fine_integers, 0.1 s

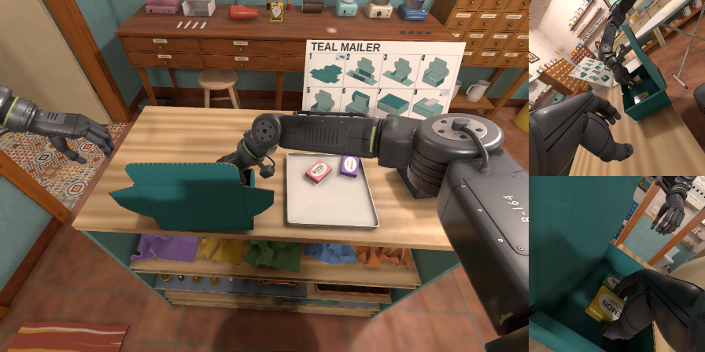R 490 91 881, -14 6 -99, 3 100 5, 41, tips 13 9 105, 20 62 105, 5 63 105, -8 35 48, -18 35 43. L 504 364 992, 4 -13 -99, -27 95 -14, 41, tips 13 -13 104, 18 -67 105, 4 -67 105, -11 -67 102, -23 -68 91. Base. Head 0 50. Camera 132 2 1373, 64 0 -77, 0 -100 0
49004,9066,88062,-461,-29979,-850,4089,1302,901,10454,1968,6241,10531,484,6261,10503,-813,3525,4756,-1828,3470,4321,50420,36360,99217,-4215,30866,-2164,4149,1254,-1263,10439,1762,-6686,10543,388,-6656,10526,-1070,-6697,10216,-2306,-6839,9143,0,0,0,-14,8725

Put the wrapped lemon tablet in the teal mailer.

48910,9073,85081,-472,-30023,-861,2616,1416,2985,10147,1880,5246,10331,531,5429,10316,-825,3455,4727,-1804,3472,4319,50392,36366,99200,-4216,30865,-2153,4165,1268,-1241,10517,1742,-6720,10486,391,-6663,10523,-1067,-6707,10215,-2348,-6834,9221,-1,-8,0,-16,8724
